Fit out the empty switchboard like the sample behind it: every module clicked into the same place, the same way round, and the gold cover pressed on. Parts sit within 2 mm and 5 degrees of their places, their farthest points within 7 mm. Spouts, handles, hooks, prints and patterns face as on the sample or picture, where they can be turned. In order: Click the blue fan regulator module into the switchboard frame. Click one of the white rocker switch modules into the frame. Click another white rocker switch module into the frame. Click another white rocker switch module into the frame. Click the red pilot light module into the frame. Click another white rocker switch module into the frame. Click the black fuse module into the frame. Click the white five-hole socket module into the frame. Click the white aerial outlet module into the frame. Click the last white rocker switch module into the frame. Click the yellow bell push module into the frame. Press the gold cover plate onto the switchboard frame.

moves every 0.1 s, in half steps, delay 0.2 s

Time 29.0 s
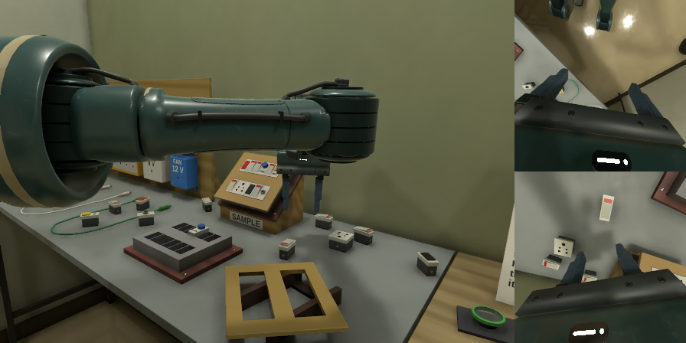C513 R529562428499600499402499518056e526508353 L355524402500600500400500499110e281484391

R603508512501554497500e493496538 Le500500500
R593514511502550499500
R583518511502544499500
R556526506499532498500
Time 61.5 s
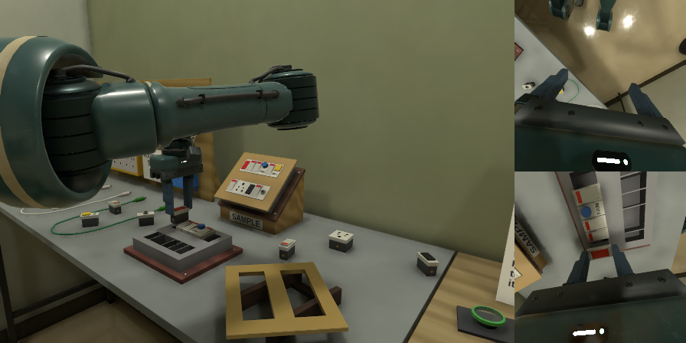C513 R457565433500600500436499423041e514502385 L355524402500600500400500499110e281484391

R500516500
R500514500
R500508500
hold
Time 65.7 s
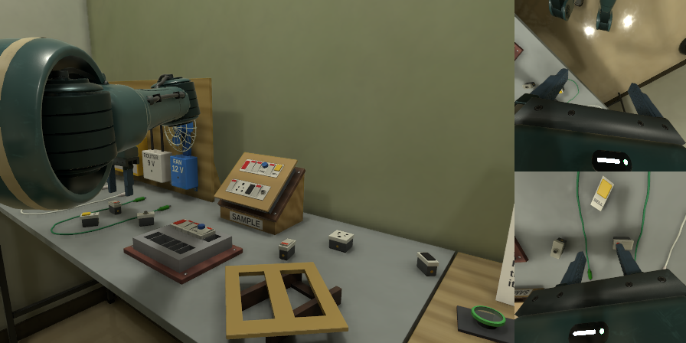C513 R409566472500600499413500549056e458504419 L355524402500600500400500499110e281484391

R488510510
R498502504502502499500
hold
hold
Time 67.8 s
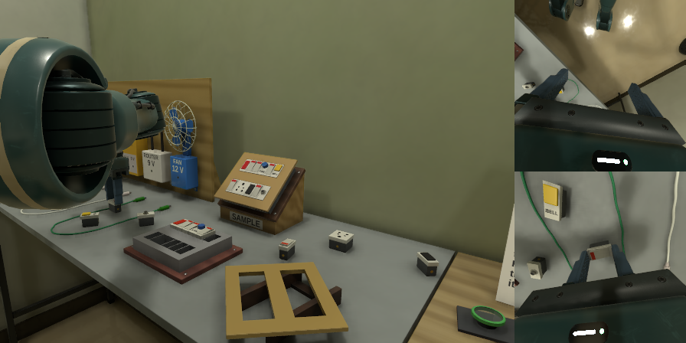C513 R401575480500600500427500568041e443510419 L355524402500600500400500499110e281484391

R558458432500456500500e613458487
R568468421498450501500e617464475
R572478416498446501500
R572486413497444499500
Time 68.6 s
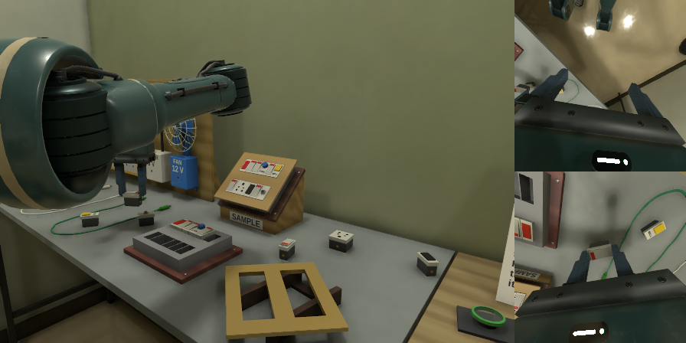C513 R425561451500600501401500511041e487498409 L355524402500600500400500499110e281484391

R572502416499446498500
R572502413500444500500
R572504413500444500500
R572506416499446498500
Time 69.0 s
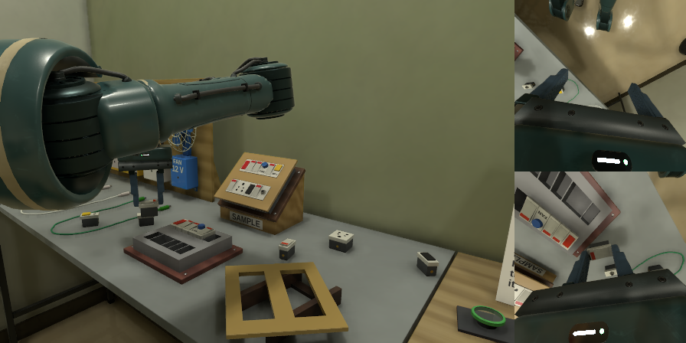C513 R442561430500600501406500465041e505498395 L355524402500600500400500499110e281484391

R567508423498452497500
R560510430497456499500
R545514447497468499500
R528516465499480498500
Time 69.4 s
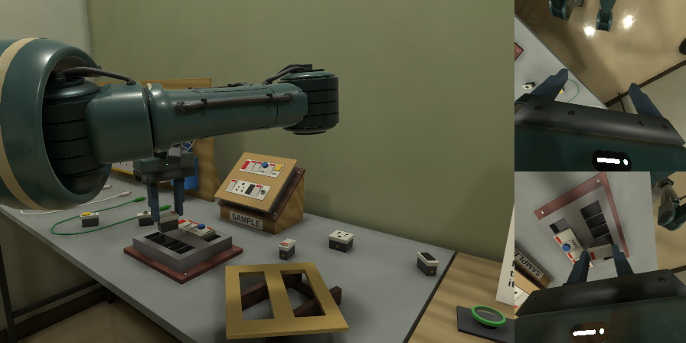C513 R457562412500600501427500432041e520502374 L355524402500600500400500499110e281484391

R514510484500490500500
R504502495
R500500500500500500500
hold
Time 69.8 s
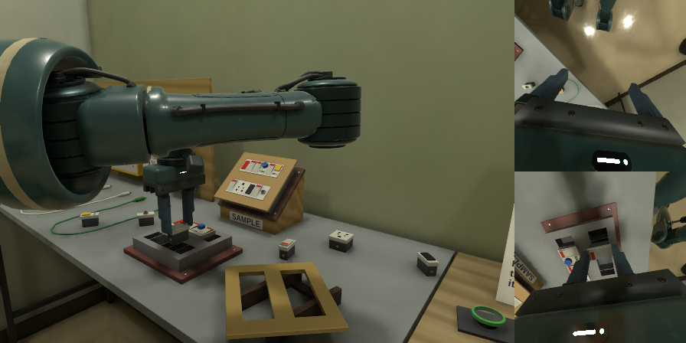C513 R463565406500600500436500423041e524506363 L355524402500600500400500499110e281484391

hold
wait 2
R500506500499500498500
R500514500
R500518500499500498500
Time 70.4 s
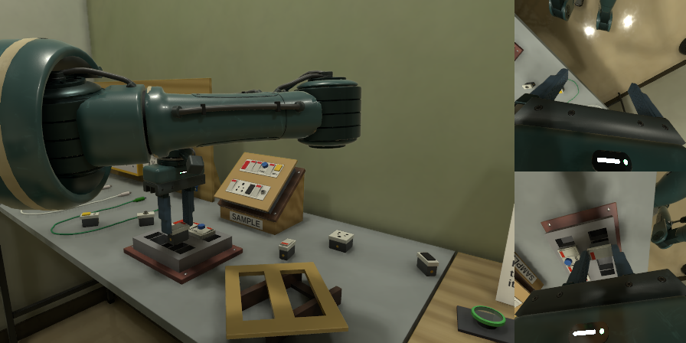C513 R463565406500600500436500423041e524506363 L355524402500600500400500499110e281484391

R500516500
R500514500
R500514500
R500510500
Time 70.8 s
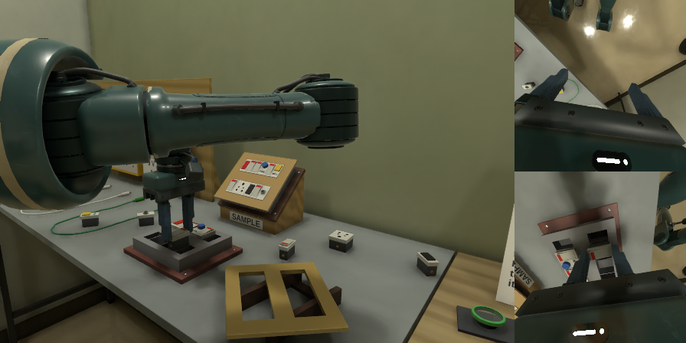C513 R463568406501600499436500423041e524506364 L355524402500600500400500499110e281484391

hold
hold
R502514499
R502524499e498500504
R501530497e499500503
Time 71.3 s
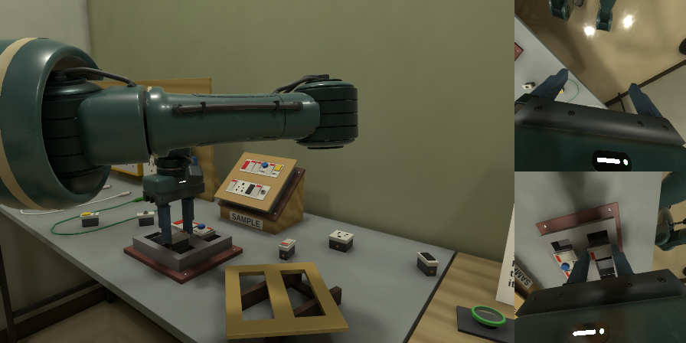C513 R463569406501600500436500423041e524507364 L355524402500600500400500499110e281484391

R502530496e498502504
R503538493
R503544491
R503538491
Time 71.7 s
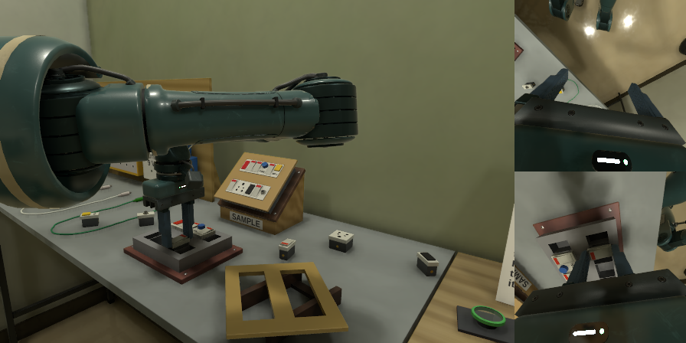C513 R463572406501600501436501423041e524506364 L355524402500600500400500499110e281484391

hold
R502520496
R502502499
R500498500
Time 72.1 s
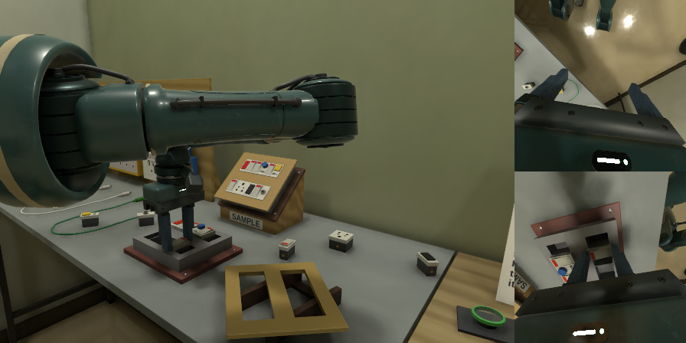C513 R463573406501600501437501423041e524506364 L355524402500600500400500499110e281484391

hold
hold
hold
R500498500498500501510
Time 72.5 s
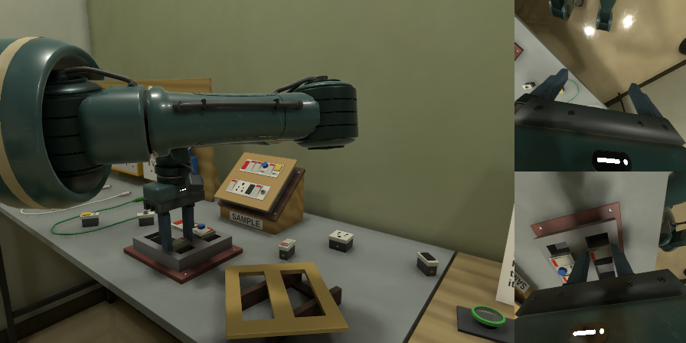C513 R463573406501600500436501423041e524507364 L355524402500600500400500499110e281484391

R500498500498500501508
hold
hold
R503498501499500498507
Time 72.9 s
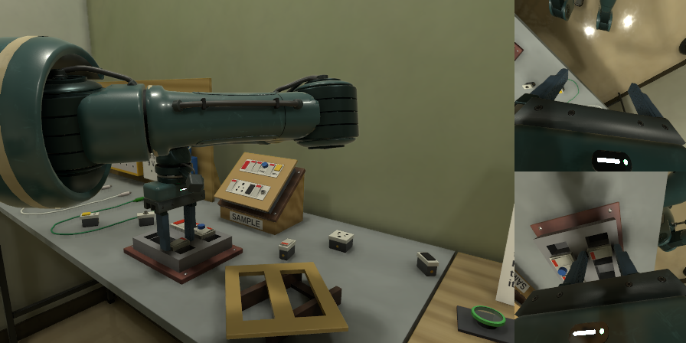C513 R463573406500600500436500423049e524507364 L355524402500600500400500499110e281484391

R509482499499498498500
R521466499500496500500
R548462497500494500500
R576466496500488500500
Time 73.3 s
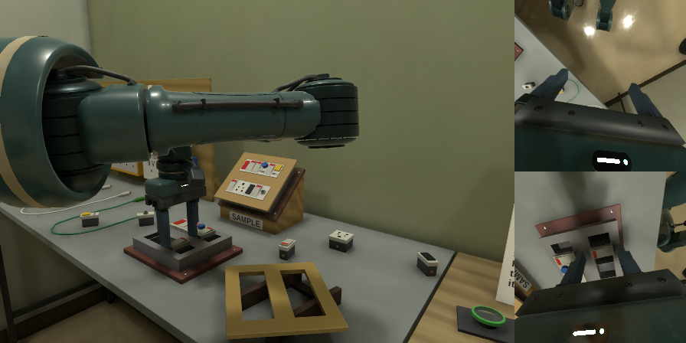C513 R464570406501600499437500422056e524506364 L355524402500600500400500499110e281484391

R595474496500484500500
R603484493500482500500
R607494493500482500500
R611498495501480497500e495520434
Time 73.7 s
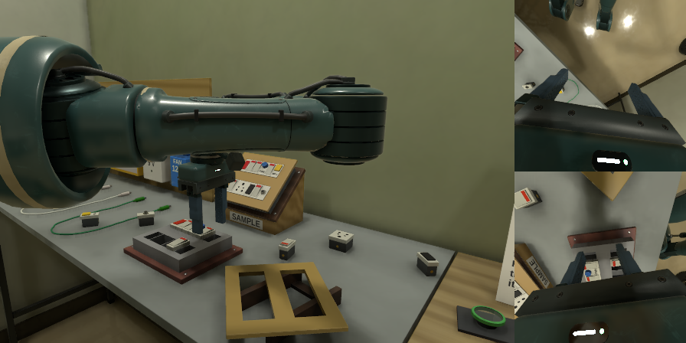C513 R479564405500600500444500417056e527508348 L355524402500600500400500499110e281484391

R611500495501480497500e494522447
R608500494499480498500
R608502494499480498500
R608500494502480499500
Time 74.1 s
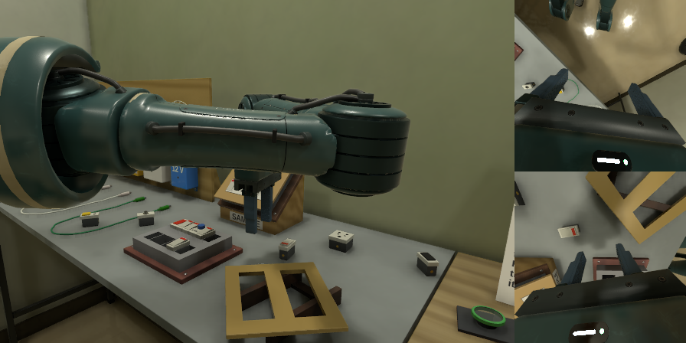C513 R503563403500600500456500410056e526512332 L355524402500600500400500499110e281484391

R610500493502480499500
R611500495501482497500
R609500496499482498500e500502504
R609500496499480498500e503502515
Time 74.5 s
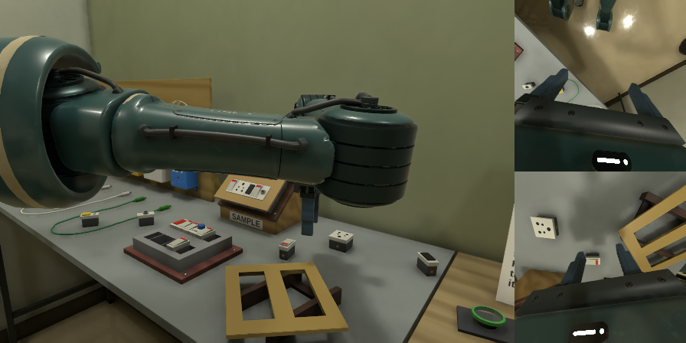C513 R527563401500600500470500405056e525513327 L355524402500600500400500499110e281484391

R608502494499480498500
R611502495501480497500
R608502497502480499500
R608506497500480500500
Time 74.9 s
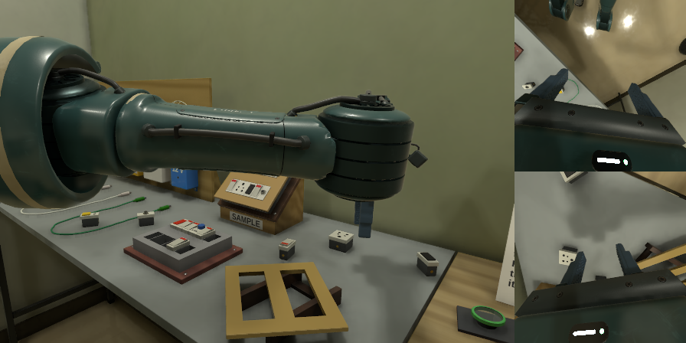C513 R554563399499600499486499401056e526513330 L355524402500600500400500499110e281484391

R599514498499482498500
R587520499501484497500
R559526500501488497500
R534528502501492497500
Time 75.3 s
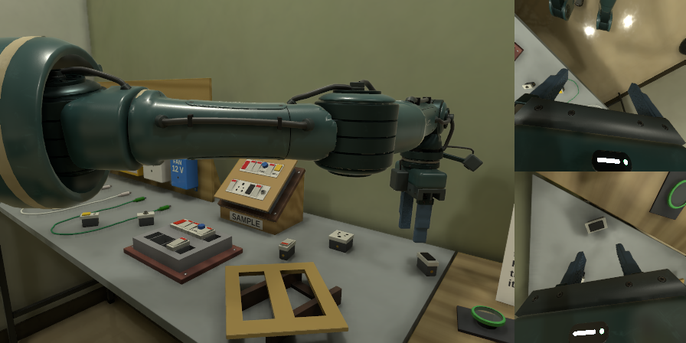C513 R575564398499600500498500400056e527510341 L355524402500600500400500499110e281484391

R517518504
R504506502499498498500
hold
hold
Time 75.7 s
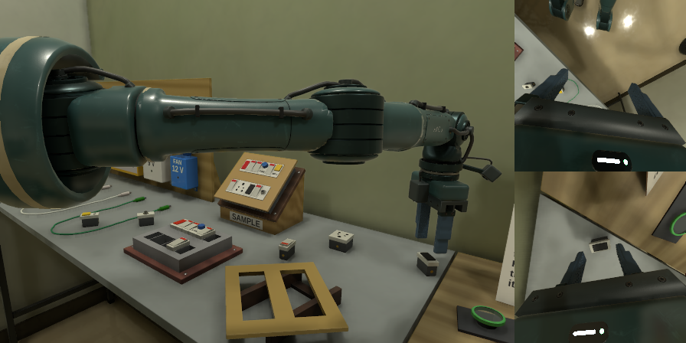C513 R584569398500600500504500400056e527509349 L355524402500600500400500499110e281484391

R501500502
hold
hold
hold
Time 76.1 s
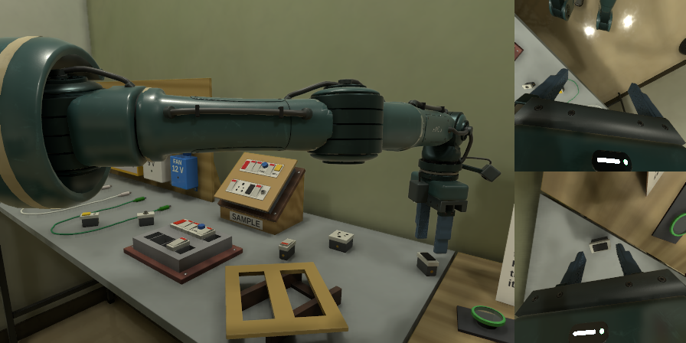C513 R584569398500600500505500400056e527509349 L355524402500600500400500499110e281484391

R497520499
R497540499
R497538499
R498524501
R500512500
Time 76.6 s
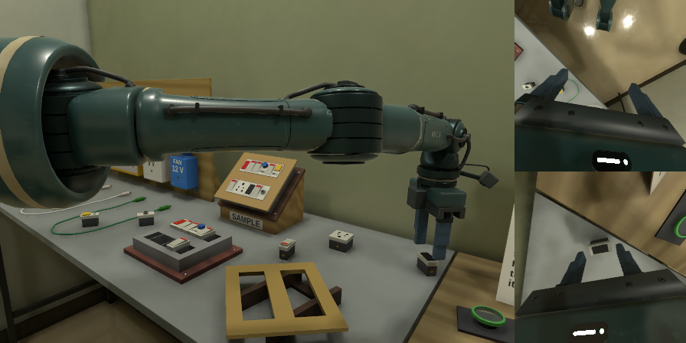C513 R583574398500600500505500400056e527509350 L355524402500600500400500499110e281484391

hold
hold
R500500500500500500460
R500500500500502500460
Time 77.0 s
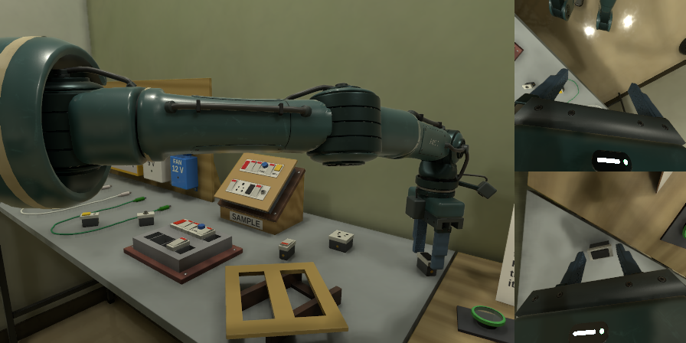C513 R583577398500600500505500400056e527509350 L355524402500600500400500499110e281484391

R500500500500502500460
R500500500500500500460
R500500500500500500490
R500500500500500500490
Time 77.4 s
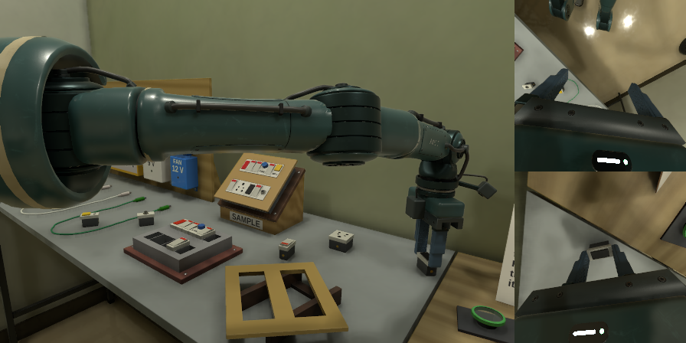C513 R583577398500600500504500400041e527509350 L355524402500600500400500499110e281484391

R500496500500500500490
R497478499
R489460502500502500500
R467448504500506500500
R446442504500512500500
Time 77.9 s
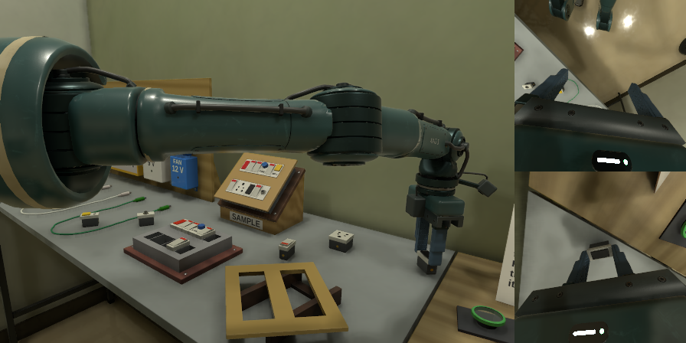C513 R583576398500600500504500400041e527509349 L355524402500600500400500499110e281484391

R425450505500514500500
R407466507501516502500e497516447
R398480508501518502500e495520456
R394492509499518503500
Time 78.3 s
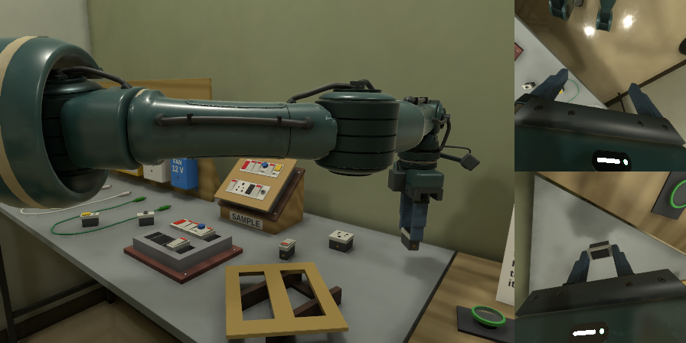C513 R574565399501600500498500400041e527509339 L355524402500600500400500499110e281484391

R392498510499516503500
R393502507499516503500
R391502508499518503500
R392502510499518503500e499506498
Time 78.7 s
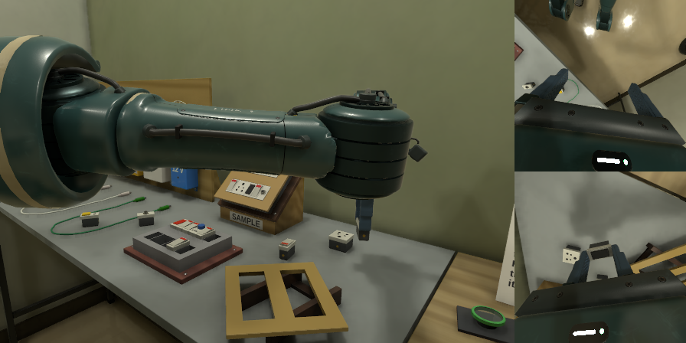C513 R552561401501600500485500401041e526513330 L355524402500600500400500499110e281484391

R392502510499518503500
R392502510499518503500
R391504508499518503500
R391502508499516503500
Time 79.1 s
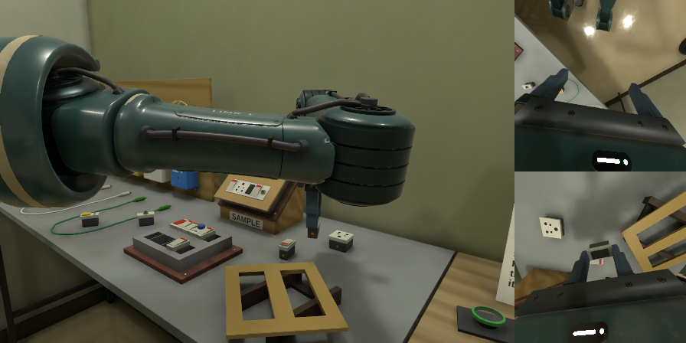C513 R529560403501600500472501404041e526513328 L355524402500600500400500499110e281484391

R394502509499516503500
R394502509499518503500
R394500509499518503500
R394500509499518503500
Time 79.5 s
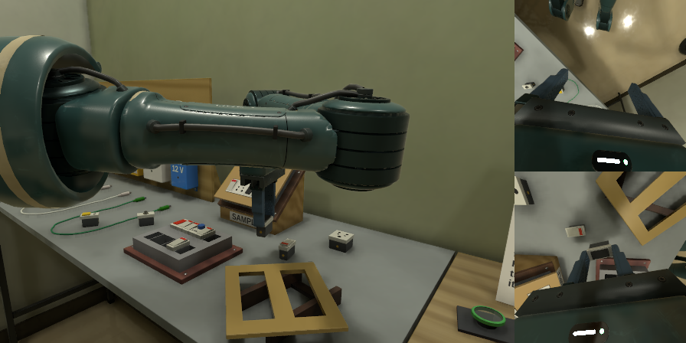C513 R505561405501600500459500409041e527511335 L355524402500600500400500499110e281484391

R396502508501518502500
R397504509501518502500
R406508508498516501500e483480587
R416510506498514501500e479478582
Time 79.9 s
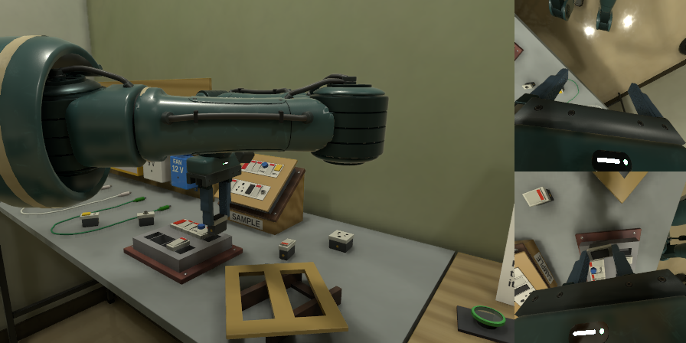C513 R482561407500600500447500415041e527507350 L355524402500600500400500499110e281484391

R438512504501510502500
R459516503501506502500
R479512501
hold
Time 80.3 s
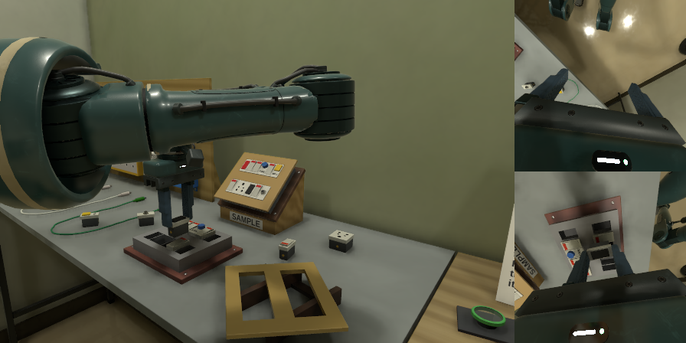C513 R461563409501600500438500422041e523504367 L355524402500600500400500499110e281484391

hold
hold
hold
hold
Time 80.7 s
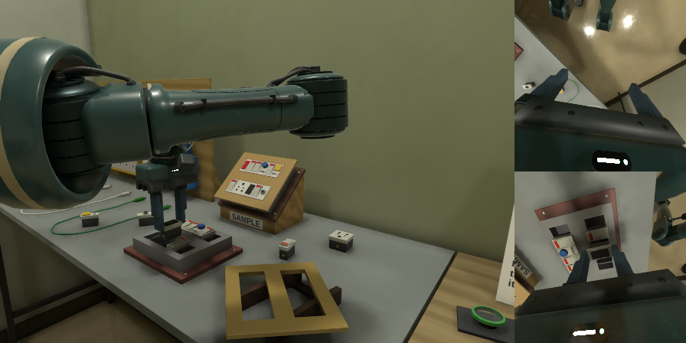C513 R458564409500600500437500423041e522503370 L355524402500600500400500499110e281484391

hold
R500510500
R502518499497500499500
R502518499
R501516502
R500516500
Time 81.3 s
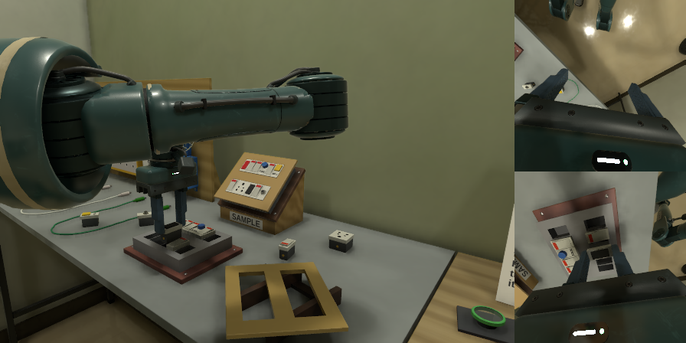C513 R458567409500600499437500423041e522504370 L355524402500600500400500499110e281484391

R500514500
R500508500
hold
hold
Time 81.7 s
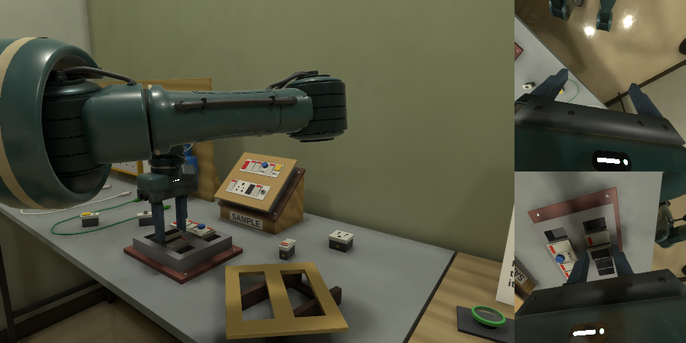C513 R458570409500600499437500423041e521505370 L355524402500600500400500499110e281484391

R500514500
R500524500
R502530499
R502530496
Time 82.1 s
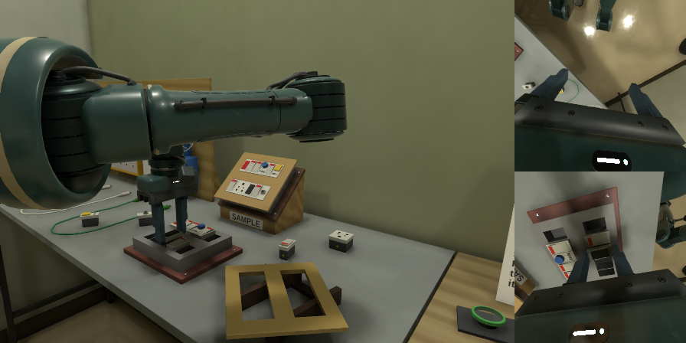C513 R458571409501600499437500423041e521505371 L355524402500600500400500499110e281484391

R503538493
R505544492
R505538492
R505536492
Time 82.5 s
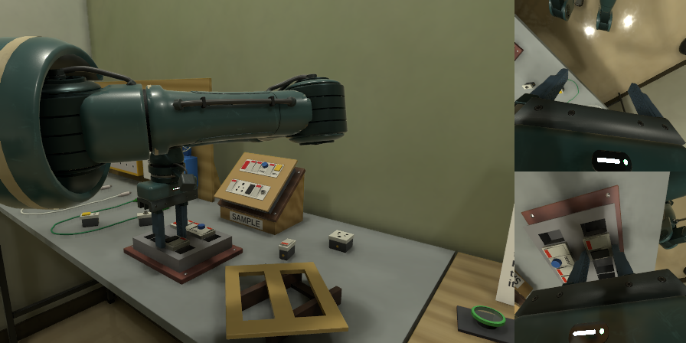C513 R458573409500600501437501423041e521506370 L355524402500600500400500499110e281484391

R502520496
R500502500
R501498502
hold
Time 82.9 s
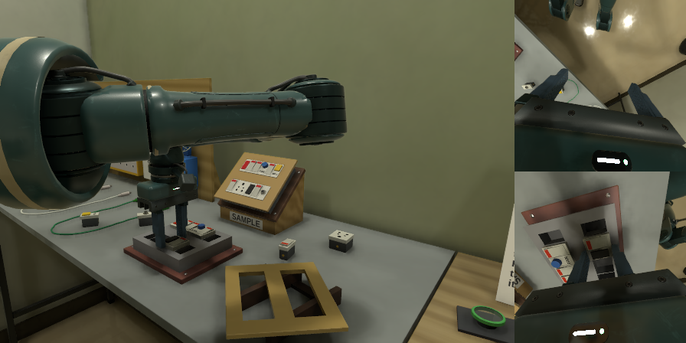C513 R458573409501600500437501423041e521506371 L355524402500600500400500499110e281484391

hold
hold
R500500500500500500500
hold
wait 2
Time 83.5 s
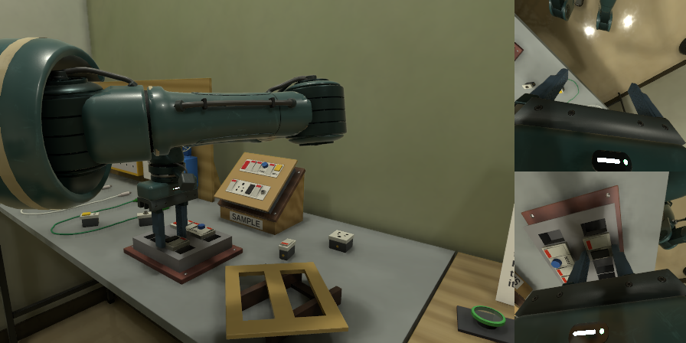C513 R458573409501600499437500423041e521506371 L355524402500600500400500499110e281484391

R500500500500500500510
R500500500500500500508
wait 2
R500500500500500500507
R503488501500504500500
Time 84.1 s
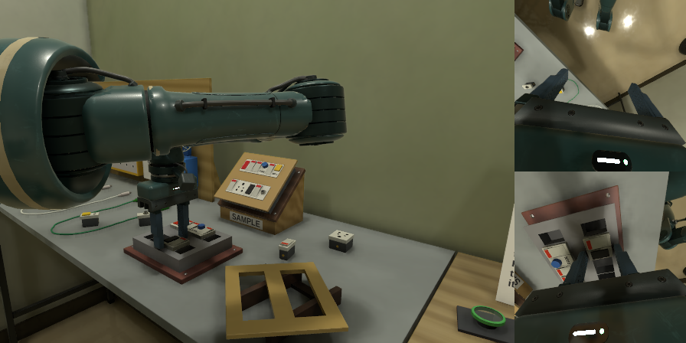C513 R458573409501600499437500423049e521506371 L355524402500600500400500499110e281484391

R504472502500510500500
R512458504500524500500
R525450505500538500500
R542450506500552500500
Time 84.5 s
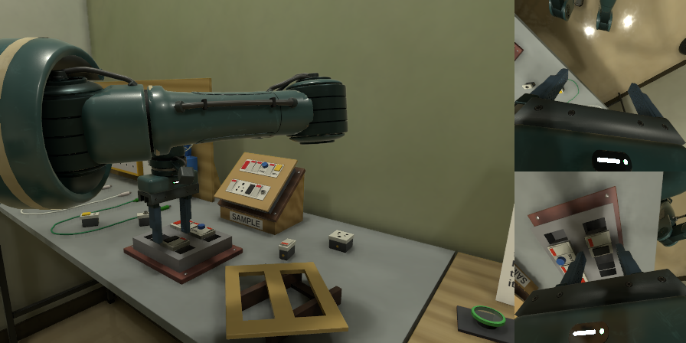C513 R459569410501600499432500426056e522506370 L355524402500600500400500499110e281484391

R556456509500562500500
R564468511500568500500
R571478511500568500500
R575486513500568500500
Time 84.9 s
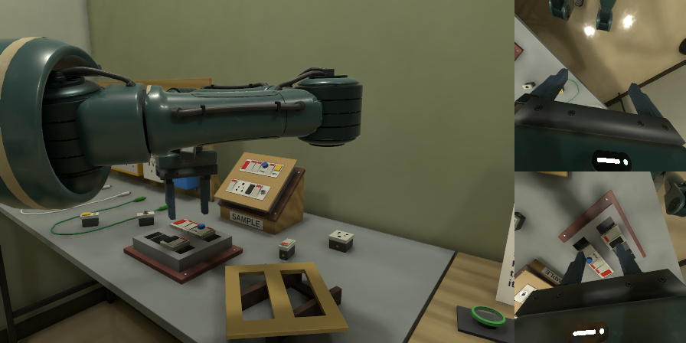C513 R467560411500600500411500455056e524505362 L355524402500600500400500499110e281484391

R575492513500566500500
R575496513499566498500
R575498513499568498500
R577500512500568500500
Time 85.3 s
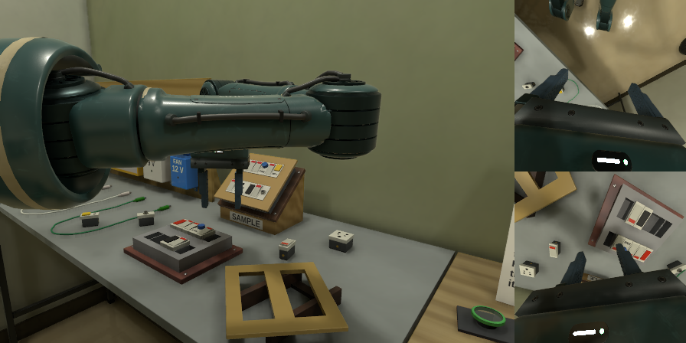C513 R484556413499600500400499506056e526507352 L355524402500600500400500499110e281484391

R575500513500566500500
R575500513502566499500
R575500513502566499500
R577500512500568500500
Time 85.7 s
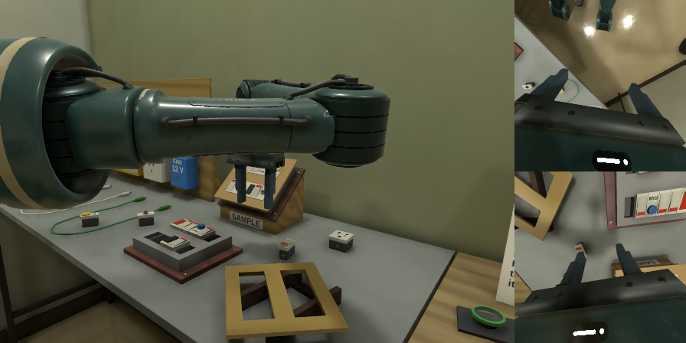C513 R502556417499600499420500560056e527508347 L355524402500600500400500499110e281484391

R575502513499566498500
R575502513501566497500
R575502513502568499500
R575506513500566500500
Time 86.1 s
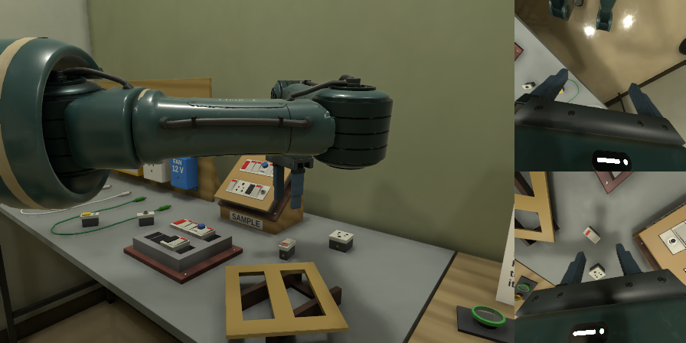C513 R520556419499600500460500592056e527508345 L355524402500600500400500499110e281484391

R572510513500566500500
R572518513502568499500
R570526512501566497500
R557536511499560498500
